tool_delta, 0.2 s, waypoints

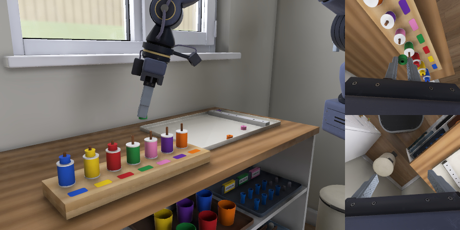R 602 -3 954, 0 100 0, -100 0 -8, 110. L -69 139 630, -26 97 -2, 9 0 -100, 19. Base. Camera 289, 0 23 97, 100 0 0

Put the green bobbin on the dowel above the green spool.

R500500500 L484517507501499507496 B500500500
